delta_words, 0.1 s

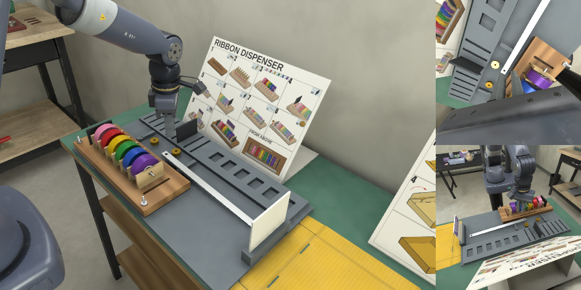R -118 504 710, 0 100 0, 2 0 -100, 14. Base. Camera 637, 1 61 79, 100 -1 0

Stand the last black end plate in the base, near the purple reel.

R right 7 down 1 away 26 ccw 14 B500500500
